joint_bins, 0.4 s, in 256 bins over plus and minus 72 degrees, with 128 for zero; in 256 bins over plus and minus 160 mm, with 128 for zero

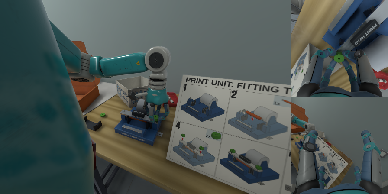R joints 25 45 0 126 -84 52 -89, 430 -166 422, 40 91 -7, 85 -40 -36, 126, tips 0 -73 123, 72 0 123, 0 72 123, -72 0 123. L joints 23 54 -34 123 -121 101 172, 341 299 88, 0 0 -100, -47 88 0, 24, tips 0 19 123, 20 0 123, 0 -19 123, -19 0 123. Torso joints 550. Base. Head 54 27. Camera 130 74 334, 52 72 -46, 81 -59 0

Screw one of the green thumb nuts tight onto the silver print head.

128 128 128 128 128 128 128 255 128 128 128 128 128 128 128 128 128 128 128 128 130 130 124 129 129 126 112 10 128 112 120 107 128 116 128 150 115 149 128 116 128 128 128 128 128 128
